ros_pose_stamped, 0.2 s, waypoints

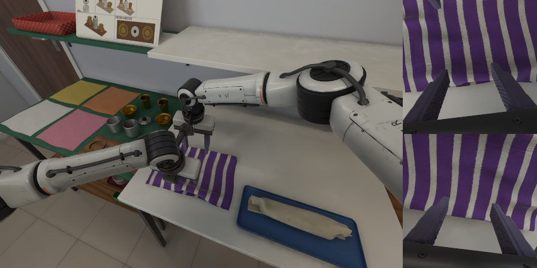R 575 -69 867, 6 -4 -100, 41 91 -1, 70. L 458 -11 868, 30 -14 -94, -43 -91 0, 70. Base. Head -10 45. Camera 150 -14 1374, 70 -12 -71, -17 -99 0
right_pose: {position: {x: 0.5753, y: -0.0687, z: 0.8672}, orientation: {x: 0.210, y: 0.977, z: -0.012, w: 0.036}}
right_gripper: {position: 0.0697}
left_pose: {position: {x: 0.4581, y: -0.0112, z: 0.8680}, orientation: {x: 0.962, y: -0.215, z: 0.164, w: 0.037}}
left_gripper: {position: 0.0702}
base: {forward: 0.0000, left: 0.0000, turn_left: 0.000}
head: {pan: -0.173, tilt: 0.785}

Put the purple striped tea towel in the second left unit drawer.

right_pose: {position: {x: 0.5774, y: -0.0702, z: 0.8562}, orientation: {x: 0.214, y: 0.976, z: -0.009, w: 0.022}}
left_pose: {position: {x: 0.4635, y: -0.0163, z: 0.8571}, orientation: {x: 0.964, y: -0.215, z: 0.155, w: 0.033}}
base: {forward: 0.0001, left: -0.0001, turn_left: 0.000}
head: {pan: -0.172, tilt: 0.786}
